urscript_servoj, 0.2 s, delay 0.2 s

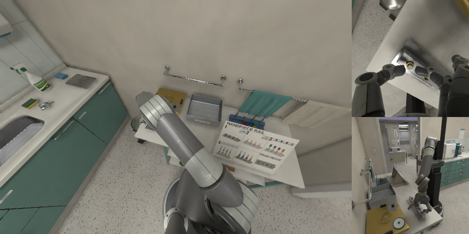R joints -65 64 -16 70 4 57 82, 447 554 56, 0 -1 -100, 61 -79 0, 21, tips 0 -23 157, 30 108 170, 0 21 159, -30 108 170. Torso joints 846. Base. Camera 8 181 904, 54 19 -82, 33 -95 0
servoj([-1.1271, 1.1174, -0.2826, 1.2264, 0.0734, 0.9878, 1.4265])
rq_move(220)
set_thumb([0.000, -0.023, 0.157])
set_index([0.030, 0.108, 0.170])
set_middle([0.000, 0.021, 0.159])
set_ring([-0.030, 0.108, 0.170])
set_torso([0.846])
set_base([0.000, 0.000, 0.0000])

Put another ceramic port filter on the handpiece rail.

servoj([-1.0955, 0.9849, -0.3005, 1.3730, 0.0736, 0.9730, 1.3940])
rq_move(219)
set_thumb([0.000, -0.024, 0.157])
set_index([0.030, 0.123, 0.158])
set_middle([0.000, 0.021, 0.160])
set_ring([-0.030, 0.123, 0.158])
set_base([0.000, 0.000, 0.0004])
